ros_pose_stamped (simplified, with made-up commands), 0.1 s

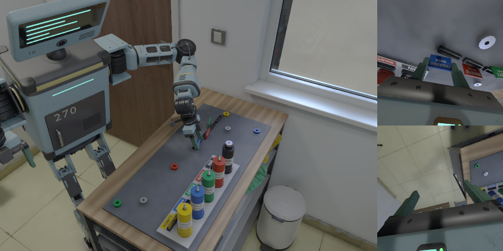R 375 -333 358, 9 1 -100, -17 99 0, 110. L 422 391 52, 29 15 -95, -46 89 0, 53. Base. Camera 1141 -373 1025, -55 54 -64, 70 72 0
right_pose: {position: {x: 0.3750, y: -0.3325, z: 0.3581}, orientation: {x: -0.086, y: 0.995, z: 0.002, w: 0.047}}
right_gripper: {position: 0.1100}
left_pose: {position: {x: 0.4216, y: 0.3913, z: 0.0515}, orientation: {x: -0.234, y: 0.958, z: 0.041, w: 0.159}}
left_gripper: {position: 0.0534}
base: {forward: 0.0000, left: 0.0000, turn_left: 0.000}

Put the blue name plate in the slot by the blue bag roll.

right_pose: {position: {x: 0.3748, y: -0.3326, z: 0.3581}, orientation: {x: -0.086, y: 0.995, z: 0.002, w: 0.047}}
left_pose: {position: {x: 0.4349, y: 0.3722, z: 0.0683}, orientation: {x: -0.223, y: 0.961, z: 0.038, w: 0.159}}
left_gripper: {position: 0.0495}
